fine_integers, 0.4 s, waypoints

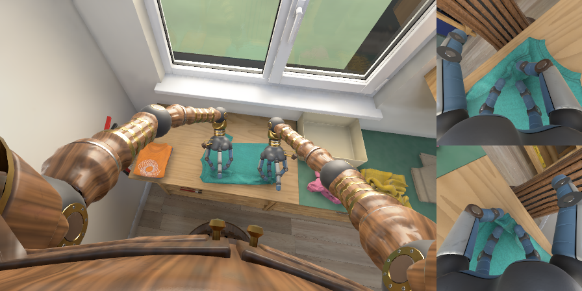R 482 -220 893, -72 -11 -69, -16 99 1, 40, tips 0 -30 179, 116 0 177, 0 30 178, -35 0 179. L 496 65 899, -71 -11 -70, -16 99 1, 40, tips 0 34 182, 116 0 177, 0 -26 179, -35 0 179. Base. Camera 103 9 1896, 46 7 -88, 15 -99 0
48183,-22045,89314,1909,-23259,710,3987,0,-2971,17871,11588,2,17655,26,2976,17848,-3453,2,17865,49576,6516,89902,1875,-23354,710,4026,0,3377,18201,11558,0,17687,40,-2610,17944,-3502,0,17852,0,0,0

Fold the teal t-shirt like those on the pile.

48439,-21946,89276,1925,-23423,691,4033,0,-2933,17929,11629,2,17616,27,2991,17845,-3522,3,17924,49838,6577,89911,1887,-23479,698,4009,0,2959,17917,11580,0,17641,40,-3001,17899,-3512,0,17848,-2,-8,3
